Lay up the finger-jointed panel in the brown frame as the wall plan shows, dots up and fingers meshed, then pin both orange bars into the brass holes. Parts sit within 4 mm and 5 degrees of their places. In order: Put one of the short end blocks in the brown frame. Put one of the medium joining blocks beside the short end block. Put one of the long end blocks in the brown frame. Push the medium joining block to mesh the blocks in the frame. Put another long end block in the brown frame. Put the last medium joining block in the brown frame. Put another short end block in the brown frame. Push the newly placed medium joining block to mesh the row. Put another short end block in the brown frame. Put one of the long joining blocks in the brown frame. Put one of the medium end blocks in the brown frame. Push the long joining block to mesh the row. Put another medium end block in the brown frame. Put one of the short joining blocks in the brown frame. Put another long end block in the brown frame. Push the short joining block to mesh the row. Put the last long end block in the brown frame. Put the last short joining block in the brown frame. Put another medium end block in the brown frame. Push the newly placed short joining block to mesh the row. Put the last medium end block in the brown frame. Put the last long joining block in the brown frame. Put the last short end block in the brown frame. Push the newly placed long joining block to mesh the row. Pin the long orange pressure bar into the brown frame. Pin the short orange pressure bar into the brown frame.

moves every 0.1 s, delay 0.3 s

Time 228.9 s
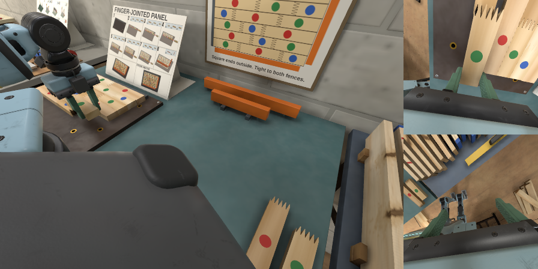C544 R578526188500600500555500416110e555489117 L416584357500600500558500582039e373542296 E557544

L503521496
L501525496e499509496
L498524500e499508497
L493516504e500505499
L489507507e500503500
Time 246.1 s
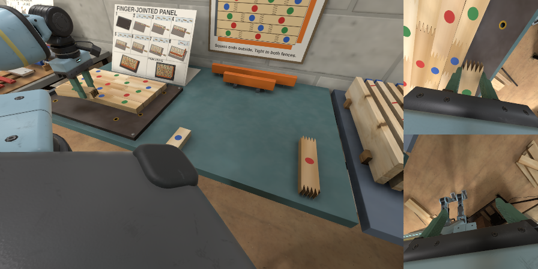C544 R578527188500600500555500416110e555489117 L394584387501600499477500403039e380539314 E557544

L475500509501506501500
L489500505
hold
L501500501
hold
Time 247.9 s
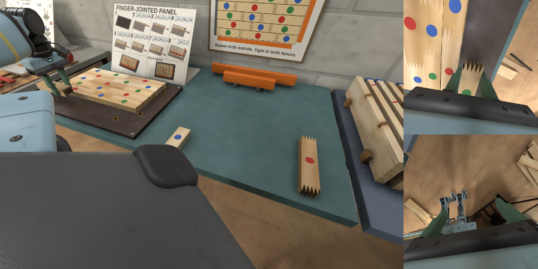C544 R578526188500600500555500416110e555489117 L373589394500600500462500408039e382541318 E557544

L497504501
hold
hold
L500500500500500500519
hold
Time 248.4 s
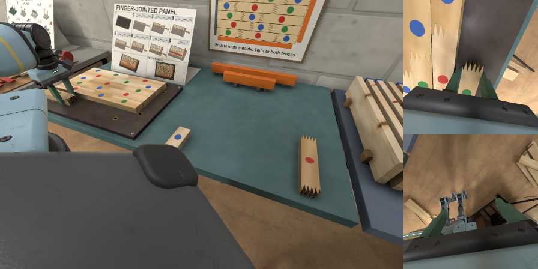C544 R578526188500600500555500416110e555489117 L373596394500600500462500408039e382543318 E557544

hold
hold
L500496501
L500489500
L503477498
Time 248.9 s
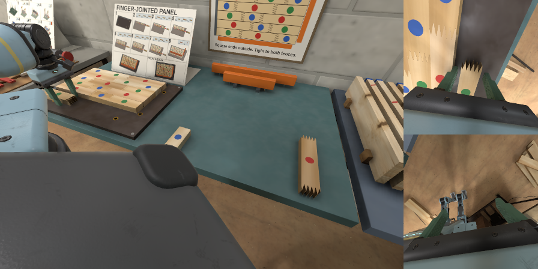C544 R578526188500600500555500416110e555489117 L373596394500600500462500408058e382543318 E557544

L507466497500499500500
L518465494500496500497
L532475489500493500500
L545486485501490500500e492502486
L554495481500488499500e493504488
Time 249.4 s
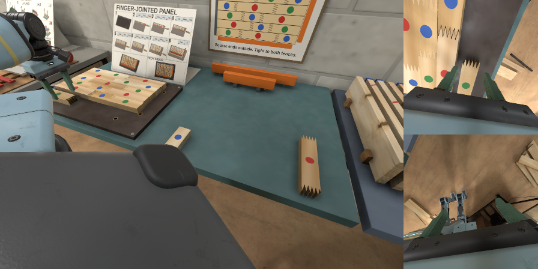C544 R578526188500600500555500416110e555489117 L375584392500600500463500407058e382538317 E557544

L559500480500486499500e496502493
L560502479500486499500e498492494
L561502479500486499500e501488499
L561502478499486499500
L562502478499487498500
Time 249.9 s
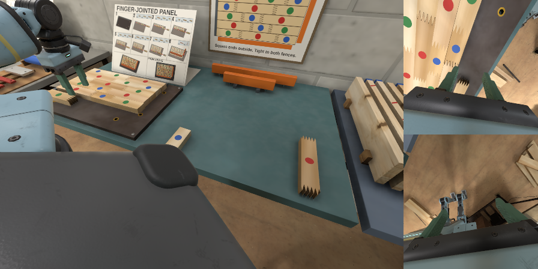C544 R578527188500600500555500416110e555489117 L401580383499600501483500401055e379537311 E557544

L563502478500487498500
L563502478500486499500e512503522
L562502478499486499500
L562502478499486499500
L562502478499487499500
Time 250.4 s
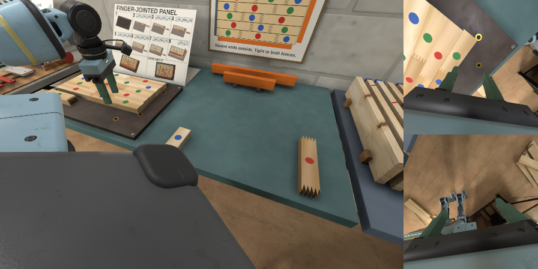C544 R578527188500600500555500416110e555489117 L434580371499600501508501400055e383535318 E557544

L561502478500487499500
L560502478500486499500
L560502478499486499500
L561502478499486499500
L561502477500487499500
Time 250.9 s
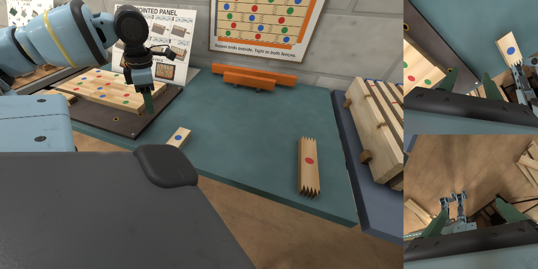C544 R578527188500600500555500416110e555489117 L466581360499600501533501406055e398538337 E557544

L560502477500487499500
L560502477499486499500e563515525
L560501478499486500500e567509519
L560500478500486500500
L559502477500486500500
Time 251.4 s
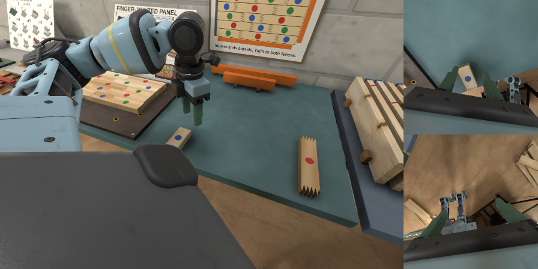C544 R578527188500600500555500416110e555489117 L499582348500600500556500417055e429548354 E557544

L560502477500486499500e565503501
L560502478500487499500e559492497
L559501478500487499500e558489492
L559501478500487500500e561494486
L558502479500487500500e557497482
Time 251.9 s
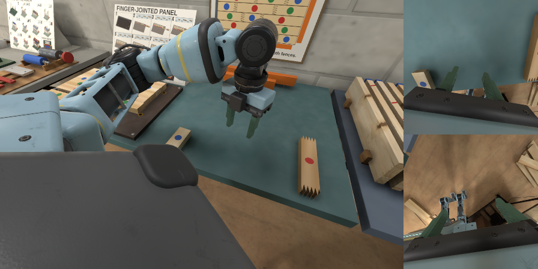C544 R578527188500600500555500416110e555489117 L531582336499600500575500434055e465549357 E557544

L554503480500487499500
L547506483500489499500
L537510487500492499500
L526514491500494499500
L515517496
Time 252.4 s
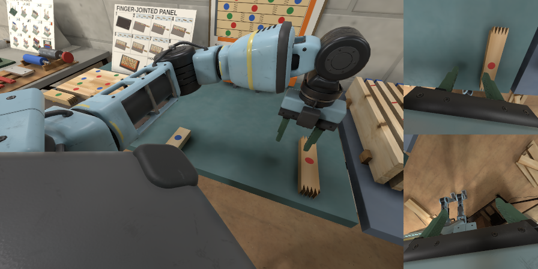C544 R578527188500600500555500416110e555489117 L562583325499600500589501455055e494548348 E557544

L507514498500498499500
L502507500
hold
hold
hold
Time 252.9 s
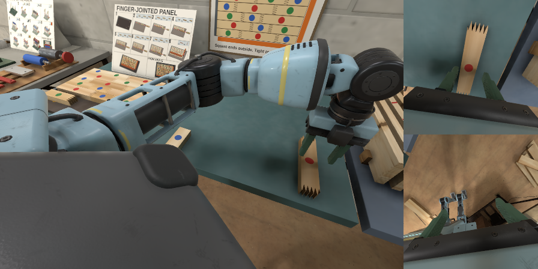C544 R578527188500600500555500416110e555489117 L572590322500600500592500462055e501551344 E557544

hold
L497503502
L495507504
L496513503
L498517501
L500516500
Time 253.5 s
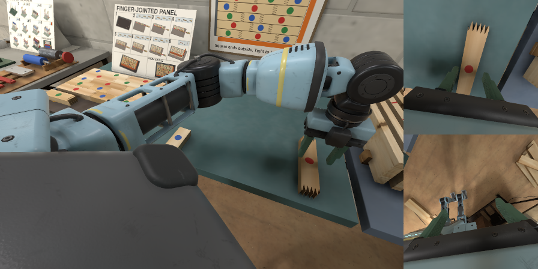C544 R578527188500600500555500416110e555489117 L571592323500600500592500462055e499551345 E557544

L500511500
L500506500
hold
hold
L500500500500500500477
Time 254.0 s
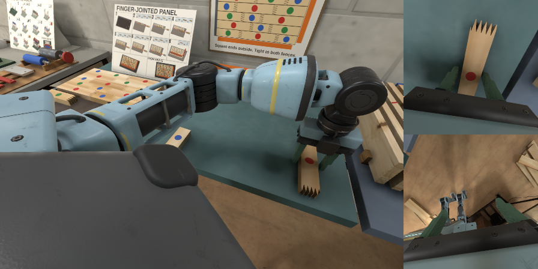C544 R578527188500600500555500416110e555489117 L571598323500600499592500462055e498555345 E557544

hold
hold
hold
hold
hold
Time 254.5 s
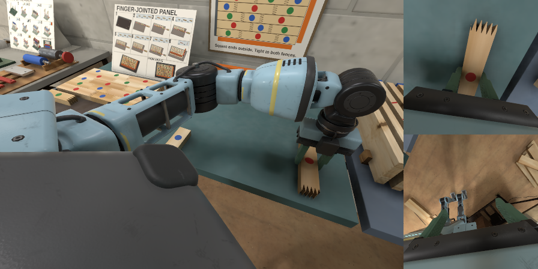C544 R578527188500600500555500416110e555489117 L571598323500600499592500462039e498555345 E557544

L500489500e500491501
L499477500
L497464502500501500500
L492458504500503500500
L479463508500506500500e482474511
L465477513500509501500e469479517
L452489518500513500500e456492521
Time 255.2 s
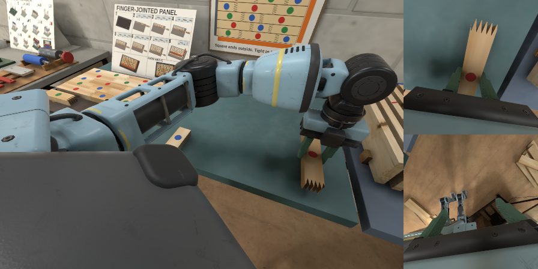C544 R578527188500600500555500416110e555489117 L570587323500600500592500461039e498548346 E557544

L444498521500515500500e445503522
L439502522500516501500e440504519
L440502522500516501500
L439502522500516501500
L439503522500516501500
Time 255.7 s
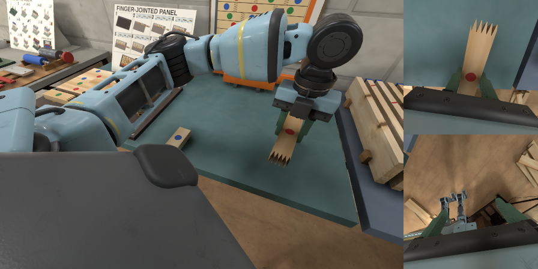C544 R578527188500600500555500416110e555489117 L546579332501600500582500442039e473543356 E557544

L439502522500516501500
L439502522500516501500
L440502522500516500500
L440502523500516500500
L439501523500516501500
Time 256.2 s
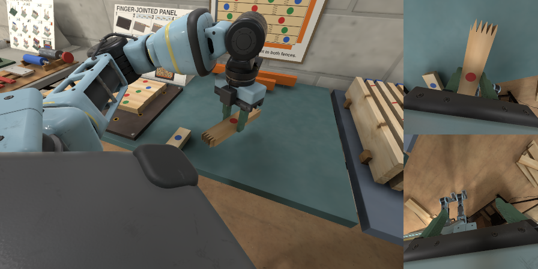C544 R578527188500600500555500416110e555489117 L514580343500600500561500420039e438545357 E557544

L439501522500516501500
L440502522500516501500
L439502522501516501500e451497464
L440501522501516501500e458499464
L439501522500517501500e462500463
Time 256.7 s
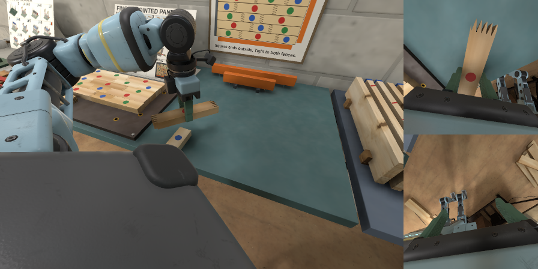C544 R578527188500600500555500416110e555489117 L481582355500600500534500406039e405543342 E557544

L440502522500516501500e469499465
L439502522500516501500e474500467
L439501522500516501500e479499470
L439501522501516501500e483501474
L439501522501516501500e487500478
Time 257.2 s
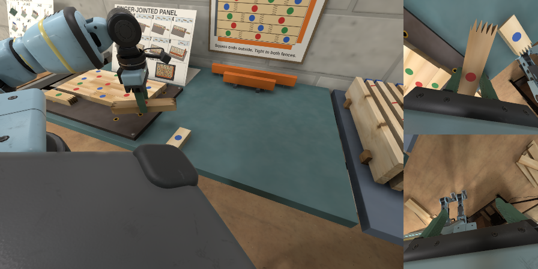C544 R578527188500600500555500416110e555489117 L449583366500600500505500400039e385542323 E557544

L441502521500516501500e491500484
L444502520500516501500e494502489
L450501518500514501500
L462501514500510501500
L476500509501507501500
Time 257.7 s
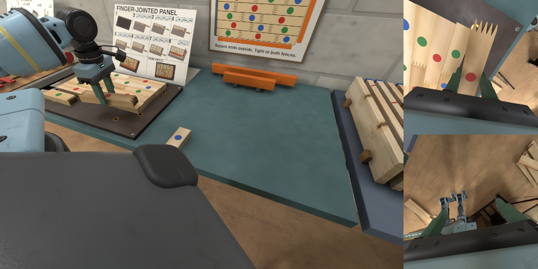C544 R578527188500600500555500416110e555489117 L416584377500600500475500403039e379543312 E557544

L489500505
L497499502500501500500
hold
L501500500
hold
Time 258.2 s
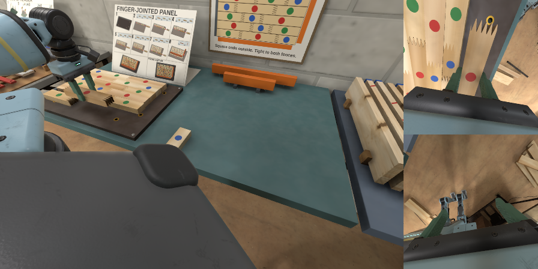C544 R578527188500600500555500416110e555489117 L402585383500600500462500408039e379542311 E557544

hold
hold
L502510497
L503520495
L501525496
L497523499e499508498
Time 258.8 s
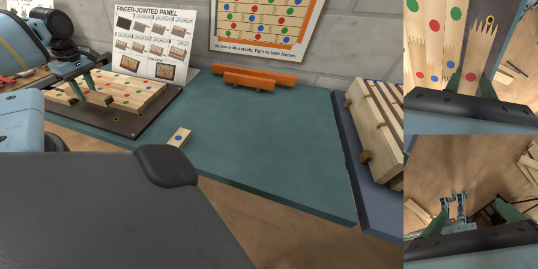C544 R578527188500600500555500416110e555489117 L402585383500600500462500408039e378543311 E557544

L492515503
L488507505
L489502504
L492501503
L496500502
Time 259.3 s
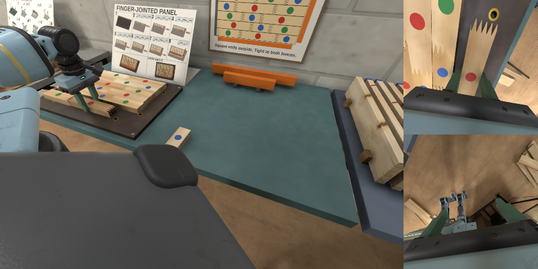C544 R578527188500600500555500416110e555489117 L400595382500600500462500407039e378545310 E557544

hold
hold
hold
L499500500500500500500
hold
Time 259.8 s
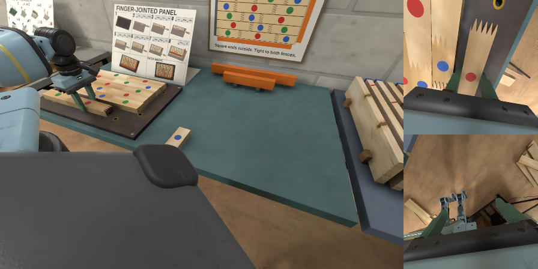C544 R578527188500600500555500416110e555489117 L398596383501600500462500408039e378545310 E557544

hold
hold
L499500500500500500519
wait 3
L500498501
L499491499501500501500
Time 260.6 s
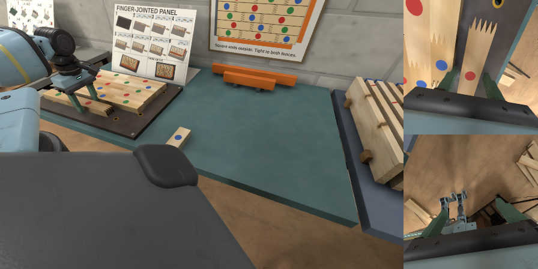C544 R578527188500600500555500416110e555489117 L398596383501600499462500408058e378545310 E557544

L500481498501499501500
L504468497500498500500
L512465494500494500497
L524473489500488500500e500484497
L535484485500483499500e500485497
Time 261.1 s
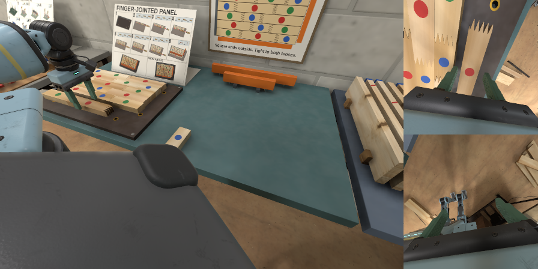C544 R578527188500600500555500416110e555489117 L398588382500600500463500407058e378542309 E557544

L542494481500479499500e500491498
L545501479500477500500e501498502
L546503479500477500500
L547503479500477499500
L547502479500476498500
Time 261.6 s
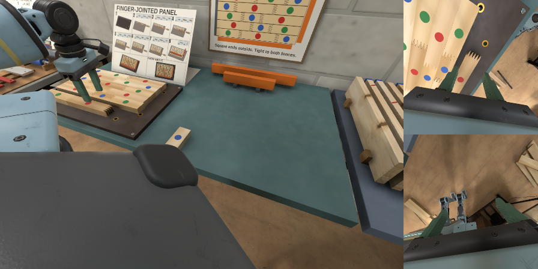C544 R578527188500600500555500416110e555489117 L416580374499600500495500400055e378537309 E557544

L547502479500476499500
L547503478499476499500e510501519
L547503478499476499500e512503522
L548503478500476499500e515503525
L548503478500476499500
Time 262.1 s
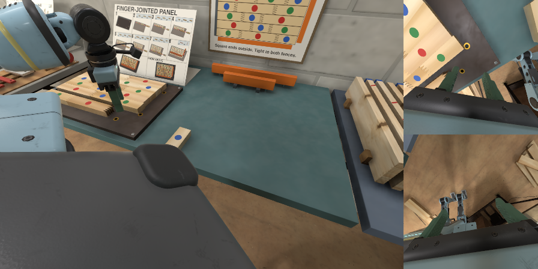C544 R578527188500600500555500416110e555489117 L441581362499600500538500408055e382536316 E557544

L547502478500476499500
L546502478499477499500
L545503479499477499500
L540506481499479499500
L533510484500483499500
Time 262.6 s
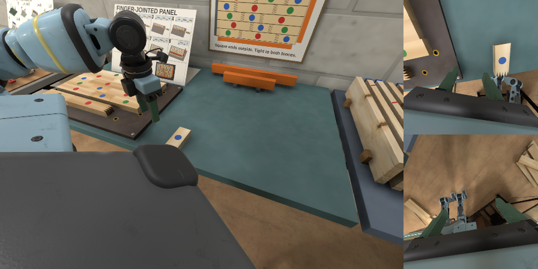C544 R578527188500600500555500416110e555489117 L466582350499600500574501433055e393537332 E557544

L524513488500487500500
L515516493500492500500
L507515497
L503508499500499499500
hold
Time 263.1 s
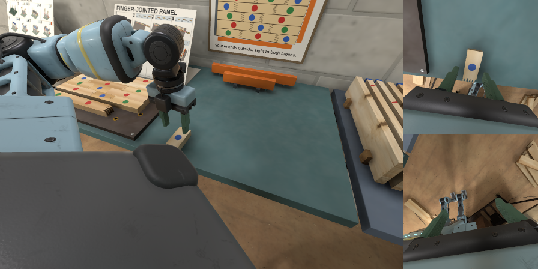C544 R578527188500600500555500416110e555489117 L482588343499600500590501456055e406541344 E557544

L500500500
hold
hold
L497504501
L496510502
L497515502
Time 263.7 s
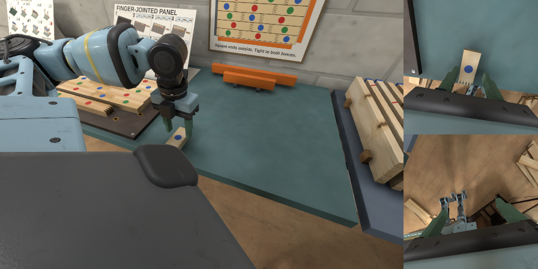C544 R578527188500600500555500416110e555489117 L483590343500600500590500457055e407541344 E557544

L499518500
L499516500
L499511500
L500506500
hold
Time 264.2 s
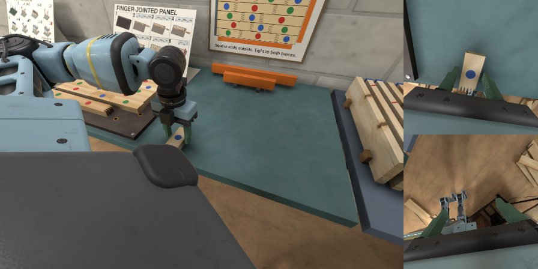C544 R578527188500600500555500416110e555489117 L482598343500600500590500457055e405541343 E557544

hold
L500499500500500500477
hold
hold
hold
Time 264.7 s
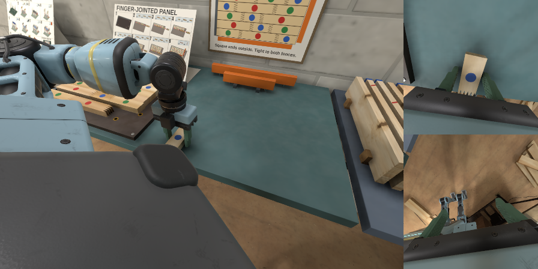C544 R578527188500600500555500416110e555489117 L482599343500600500590500457050e405541343 E557544

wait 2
L500489500
L500476500
L498463501500501500500
L495457503500504500500
L487465507500512500500e494501495
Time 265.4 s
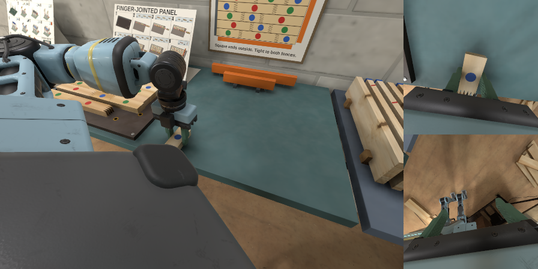C544 R578527188500600500555500416110e555489117 L482596343500600500590500457039e405541343 E557544

L479481511500519501500e484499488
L475494514500522501500
L473501515500523501500
L473503514500524500500
L472503514500525500500
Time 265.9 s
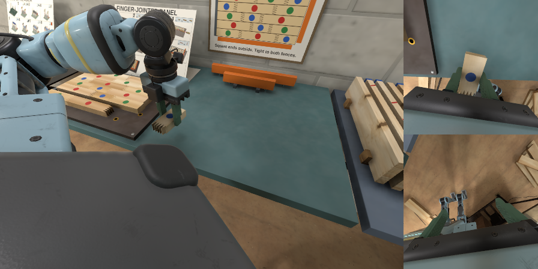C544 R578527188500600500555500416110e555489117 L475580347500600500580500439039e399539338 E557544

L472503515501525501500e483497481
L472503515501525501500e486500483
L473504515500524501500e485502483
L473504514500524500500
L472503514500525500500
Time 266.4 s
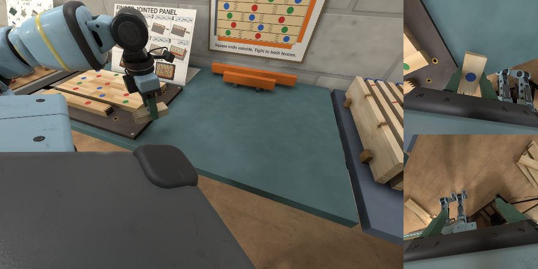C544 R578527188500600500555500416110e555489117 L460582354500600500544500410039e389537327 E557544

L472503514501525501500
L473503515501524501500
L473503514500524501500e493503489
L474503513500523500500
L477502512500521500500
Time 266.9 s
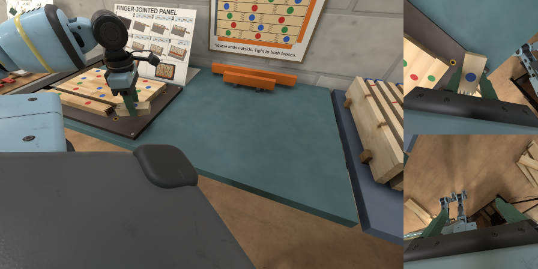C544 R578527188500600500555500416110e555489117 L446583362500600500500500400039e383536318 E557544

L482501509500516501500
L488501506500510501500
L495501503500505500500
hold
L500500500
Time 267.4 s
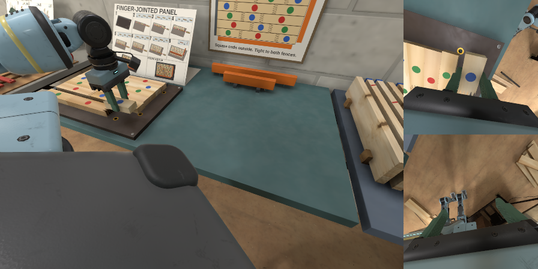C544 R578526188500600500555500416110e555489117 L434585368500600500465500406039e381537314 E557544

hold
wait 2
L500510499
L500520499
L499523500500501500500e498505498
L496521502e498505498
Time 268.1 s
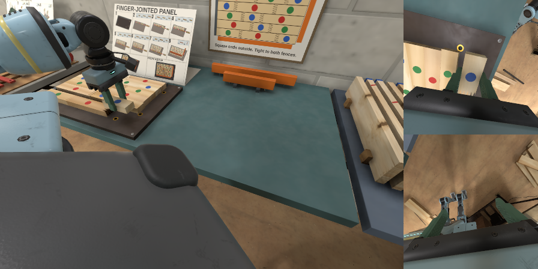C544 R578526188500600500555500416110e555489117 L433585369500600500462500407039e380537314 E557544

L492514503e498502497
L488506504e498500496
L489501504e498499496
L492501503501500501500e499500498
L496501502
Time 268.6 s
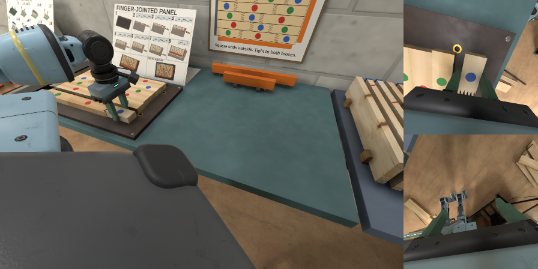C544 R578527188500600500555500416110e555489117 L431596369500600500461500408039e380538313 E557544

hold
hold
hold
L499500500500500500500
hold
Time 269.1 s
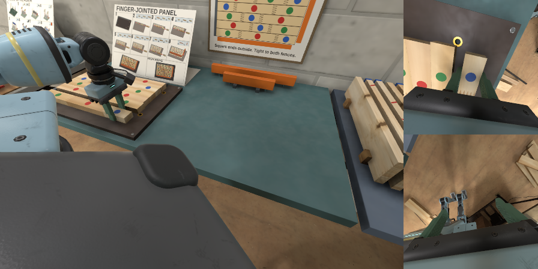C544 R578527188500600500555500416110e555489117 L428596370500600500462500408039e379539312 E557544

hold
hold
L500500500
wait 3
L500500500500500500519
hold
hold
L500500500
L500498500
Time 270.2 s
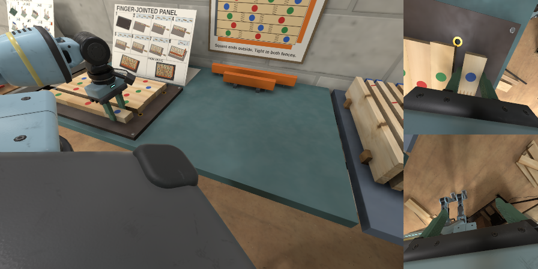C544 R578527188500600500555500416110e555489117 L429596370500600500462500408051e379538312 E557544

L498491500
L496484499
L492480499
L486481500
L471488500
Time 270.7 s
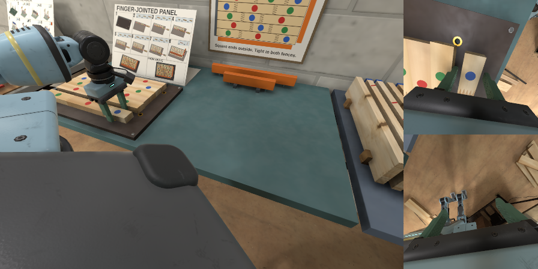C544 R578527188500600500555500416110e555489117 L428593370500600500462500408058e379538311 E557544

L455496500e490501477
L443500499e490504475
L439501499500500501500e491504475
L442502498
L450504499
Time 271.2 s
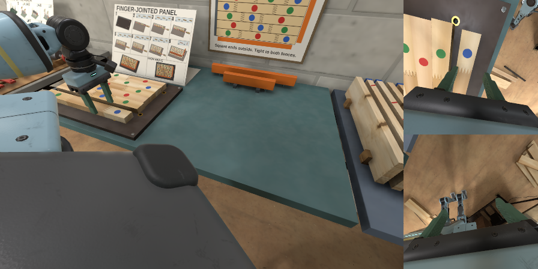C544 R578527188500600500555500416110e555489117 L413587370501600500461500408058e375538302 E557544

L466513500
L481521501
L494519504
L501512507
L505505511
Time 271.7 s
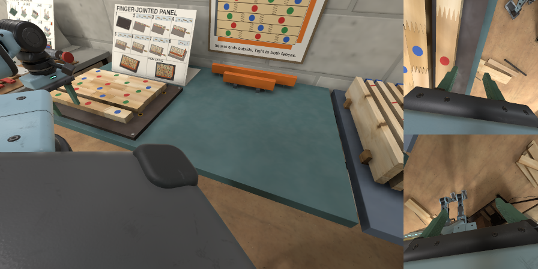C544 R578527188500600500555500416110e555489117 L388592369501600500461500408058e373539295 E557544

L506502512
L505501511
L503500508
L502500505
hold
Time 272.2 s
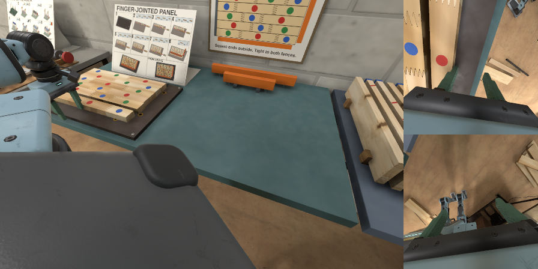C544 R578527188500600500555500416110e555489117 L389596374500600500461500408058e374540300 E557544

hold
L500499500
L499495498
L499487496e499499497
L502474497e500495498
